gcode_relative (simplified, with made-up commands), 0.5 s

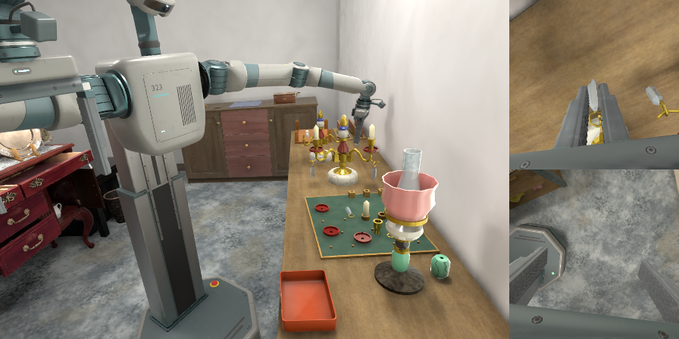R 454 -477 442, 0 0 -100, 0 -100 0, 128. L 412 854 119, -13 -1 -99, 14 -99 -1, 15. Base. Camera 929 -608 594, -59 72 -37, 79 61 -9

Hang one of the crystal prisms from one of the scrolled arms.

T1 G91 G1 X0.0 Y0.1 Z0.0
T2 G91 G1 X-0.6 Y-0.2 Z-5.9 A-0.2 B0.2 C-0.1 S0.0
